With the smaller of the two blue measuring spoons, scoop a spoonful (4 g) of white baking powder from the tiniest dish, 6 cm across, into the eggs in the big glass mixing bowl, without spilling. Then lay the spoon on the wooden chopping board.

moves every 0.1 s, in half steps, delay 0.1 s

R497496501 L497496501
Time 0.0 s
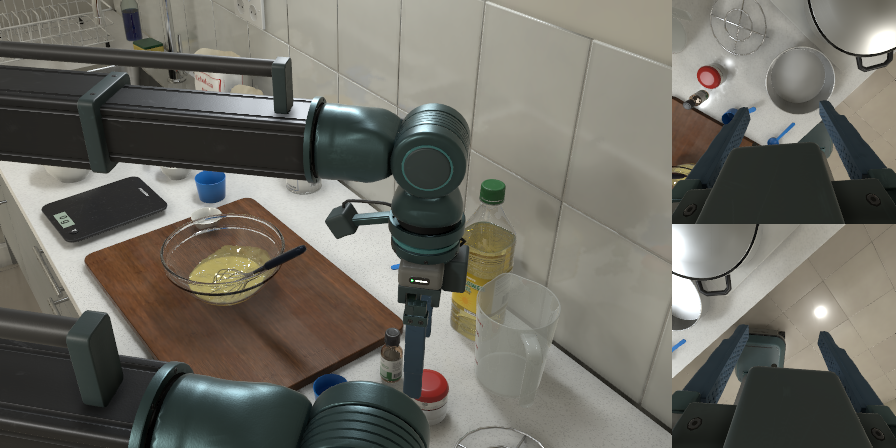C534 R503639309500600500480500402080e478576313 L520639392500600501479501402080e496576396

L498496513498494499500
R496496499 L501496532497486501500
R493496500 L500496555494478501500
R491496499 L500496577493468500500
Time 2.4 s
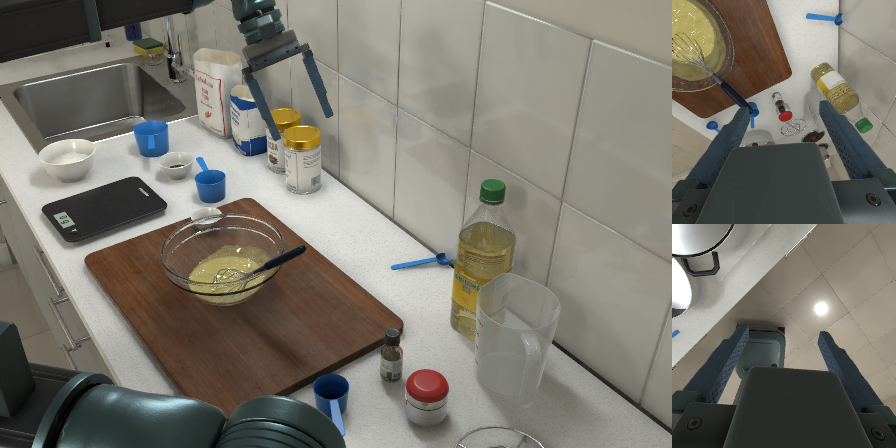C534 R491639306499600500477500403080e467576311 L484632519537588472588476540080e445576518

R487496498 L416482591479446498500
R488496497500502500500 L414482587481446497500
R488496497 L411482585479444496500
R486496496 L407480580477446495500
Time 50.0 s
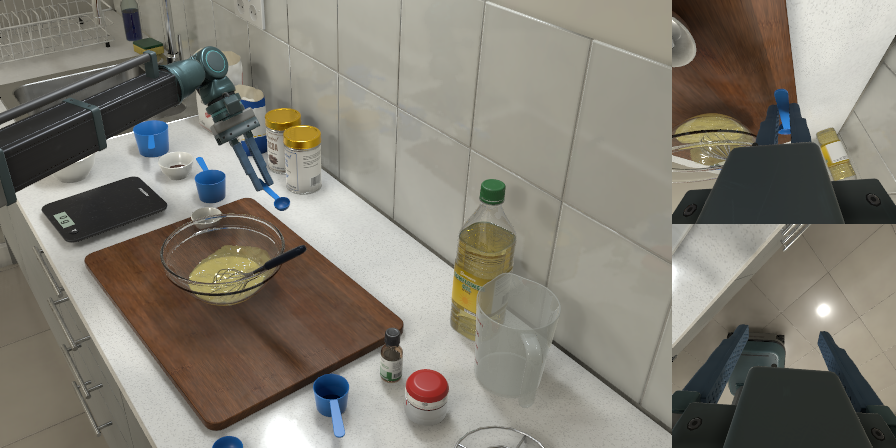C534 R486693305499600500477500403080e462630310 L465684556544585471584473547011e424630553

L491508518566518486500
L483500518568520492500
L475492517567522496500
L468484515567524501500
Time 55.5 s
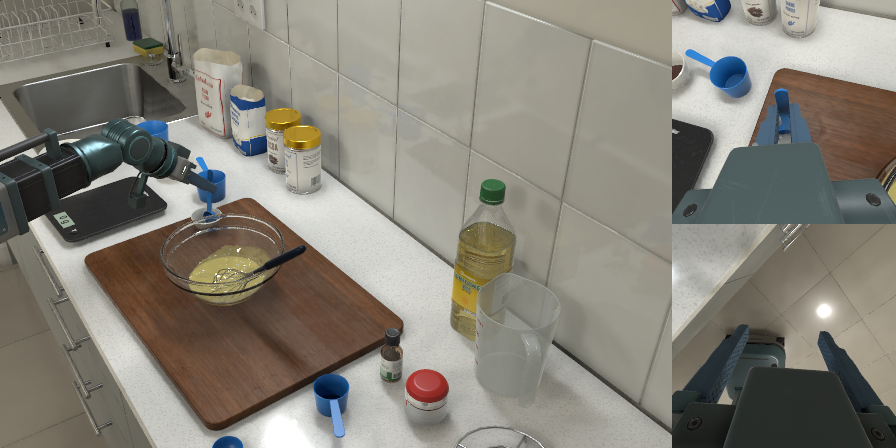C534 R486704305499600500477500403080e462641310 L437686561539571558583500444011e398641505

L500496488
L496498488
L492498487
L489496491
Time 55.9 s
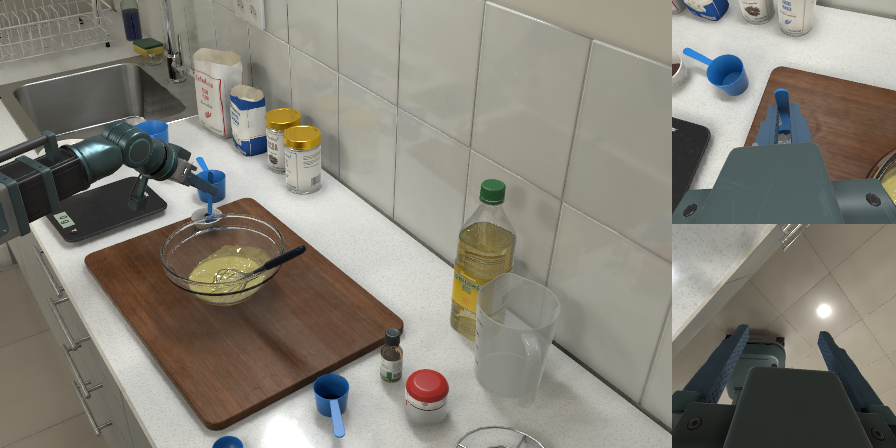C534 R486704305499600500477500403080e462641310 L437686558539571559583500444011e397641502

L488496492
L489498498
L492498504
L497498508
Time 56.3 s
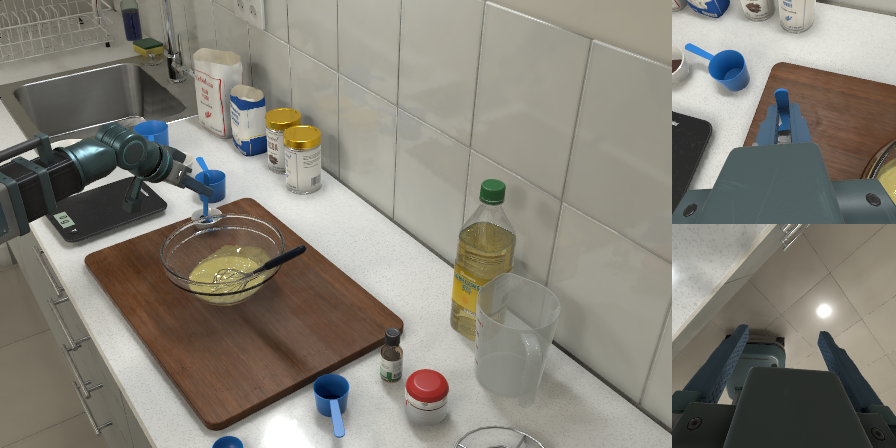C534 R486704305499600500477500403080e462641310 L436686557539571559583500444011e396641501

L501496510
L504496512
L504498512
L501498510
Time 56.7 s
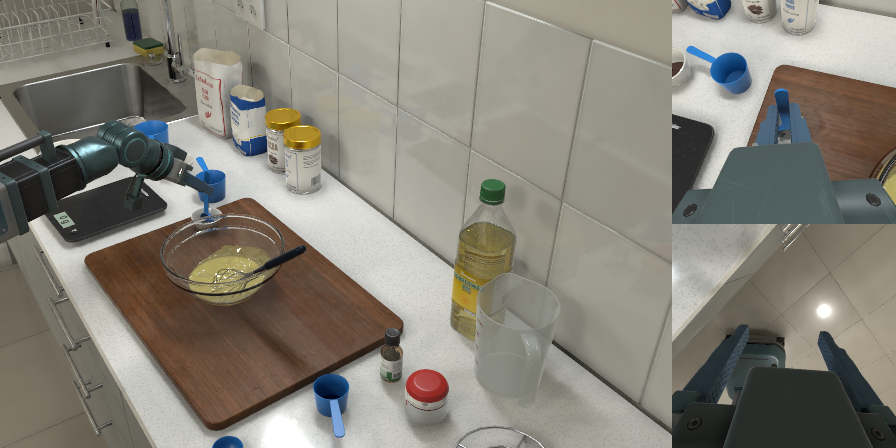C534 R486704305499600500477500403080e462641310 L436686559539571559583500444011e396641503

L496496507
L491496506
L488496504
L487496498
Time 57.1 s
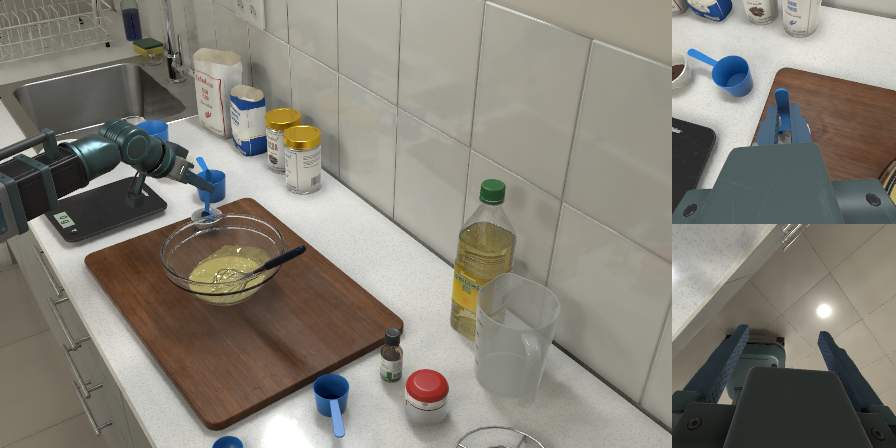C534 R486704305499600500477500403080e462641310 L436686561539571558583500444011e396641505

L487496494
L489498491
L493498488
L496498488
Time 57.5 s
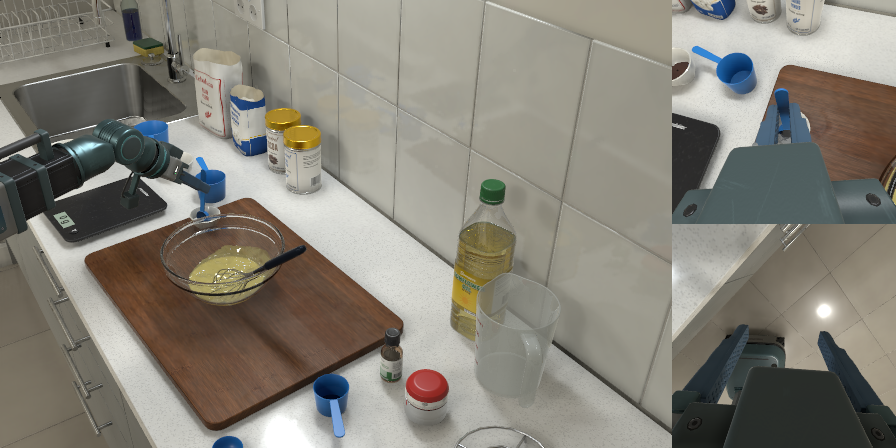C534 R486704305499600500477500403080e462641310 L434686560539571558583500444011e394641503

L497496486
L497496486501500498500
L499494487
L496492488502500497500
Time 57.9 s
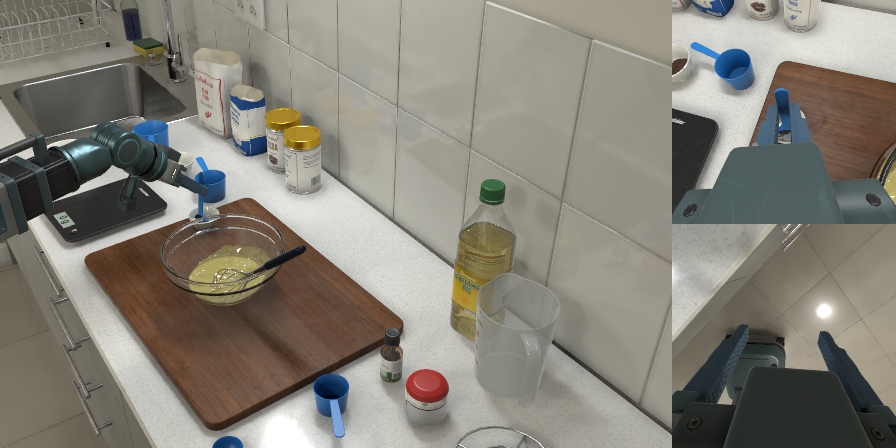C534 R486704305499600500477500403080e462641310 L433685558540570559583500444011e394641501

L493490488504500498500
L490490489504500498500
L492490490505500496500
L492492495500500493500
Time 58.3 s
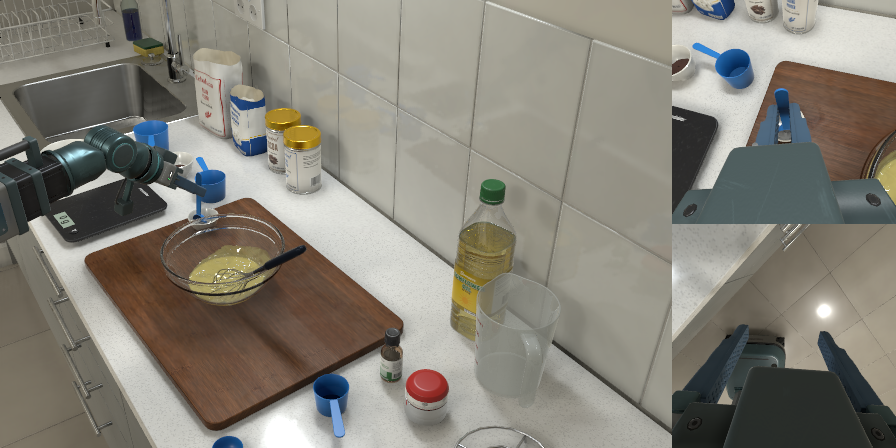C534 R486704305499600500477500403080e462641310 L432684555541568561583500444011e391641497

L491494499497500491500
L491496503492500487500
L489498505488498485500
L488500507485498483500
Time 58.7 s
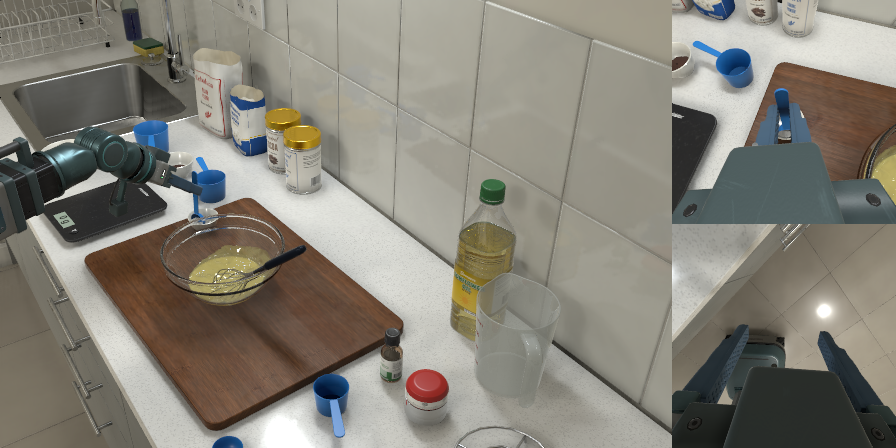C534 R486704305499600500477500403080e462641310 L431683555546567558583491445011e387641499

L488500507482498483500
L487502508480498482500
L488502511478498483500
L490504512477498485500
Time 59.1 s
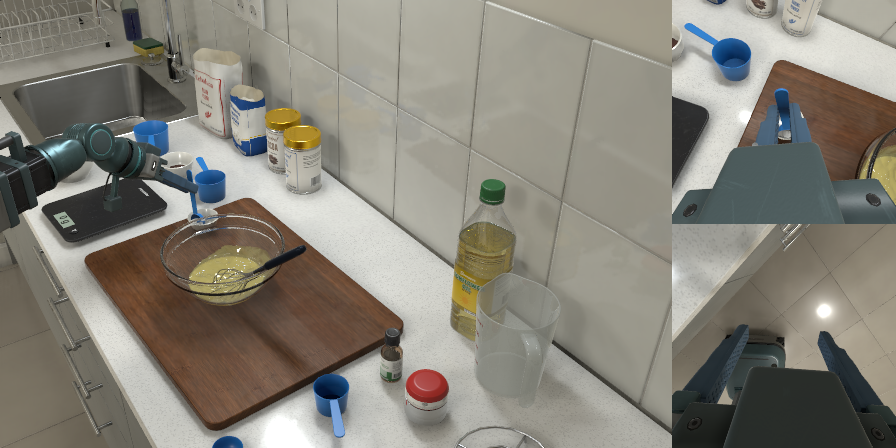C534 R486704305499600500477500403080e462641310 L429684557554568549581473449011e382641506

L490504512474496485500
L491506511473496487500
L491506511472496489500
L492506512471494490500
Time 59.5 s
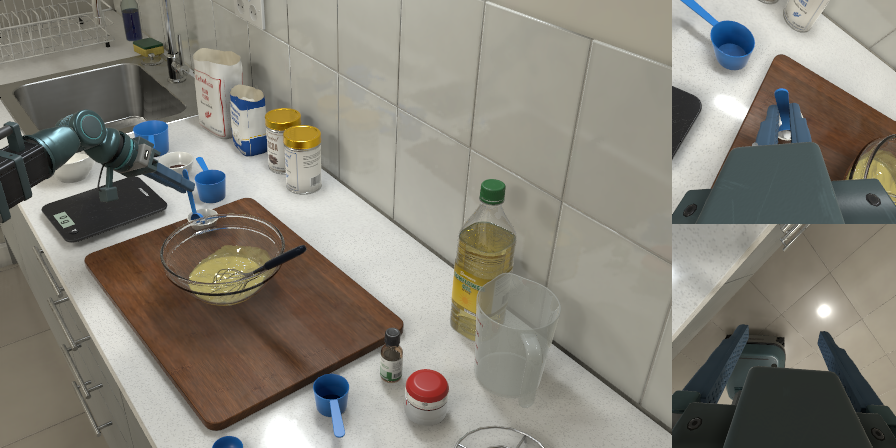C534 R486704305499600500477500403080e462641310 L427686560560571537579455458011e379641516

L492508512471494493500
L493508510472494496500
L495508508471492497500
L495510508471492497500
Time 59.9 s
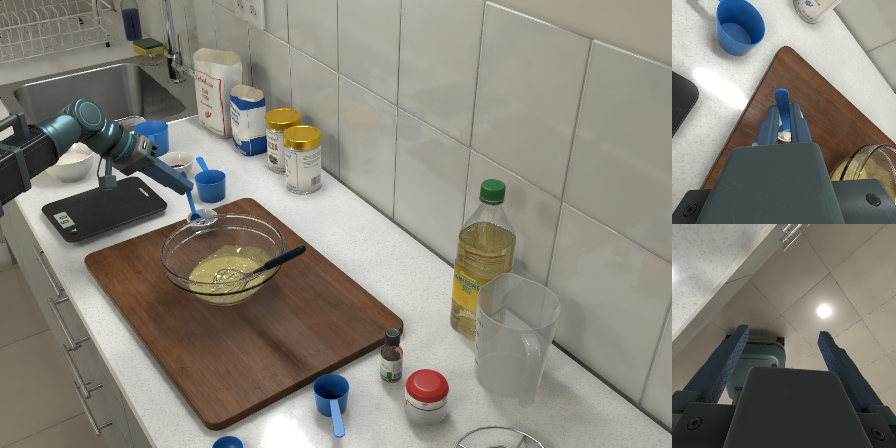C534 R486704305499600500477500403080e462641310 L426688562562574524578443474011e378641526

L495510508469492499500
L496510507470492502500
L497510505471494505500
L497510505471494505500
